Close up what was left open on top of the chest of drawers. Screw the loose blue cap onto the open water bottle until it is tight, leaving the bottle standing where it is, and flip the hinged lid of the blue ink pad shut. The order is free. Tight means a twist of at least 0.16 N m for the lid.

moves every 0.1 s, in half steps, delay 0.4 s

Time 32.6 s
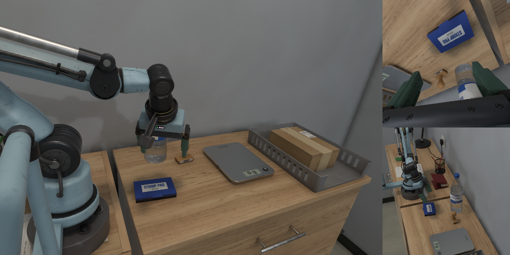C524 R494578386502592540400500505094

hold
hold
hold
hold
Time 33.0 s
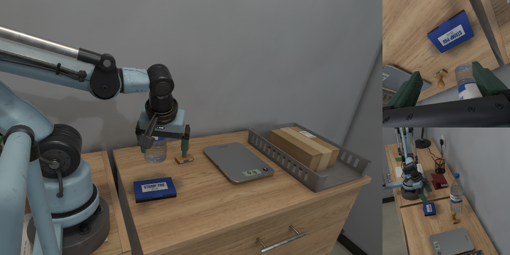C524 R494578386502592540400500505094

hold
hold
hold
hold
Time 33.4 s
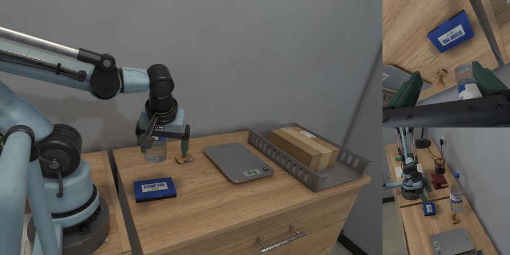C524 R494578386502592540400500505094

done
